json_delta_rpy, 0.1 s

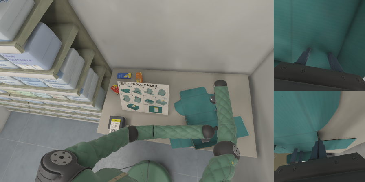R 854 -253 47, -52 -30 -80, 63 -77 -11, 2. L 621 -219 16, 4 4 -100, -78 -62 -5, 58. Base. Camera 324 -118 1325, 27 36 -89, 50 -84 -19

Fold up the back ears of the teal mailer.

{"right": {"position": {"x": -2.5, "y": -3.1, "z": 4.1}, "rotation": {"roll": 2.3, "pitch": -3.1, "yaw": 0.0}, "grip": 0.00}, "left": {"grip": 0.54}}
